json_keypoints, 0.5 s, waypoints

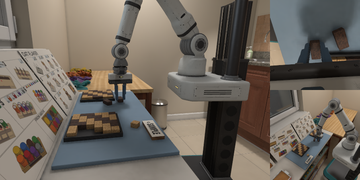R 450 98 39, 0 0 -100, 98 20 0, 24. Camera 432 945 278, -6 -97 -23, -100 6 1
{"arm": {"points": [450.4, 98.4, 158.7, 428.6, 93.8, 38.7, 472.0, 102.7, 38.7]}}

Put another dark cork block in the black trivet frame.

{"arm": {"points": [459.7, 136.5, 198.9, 449.8, 136.6, 78.9, 470.1, 136.2, 78.9]}}
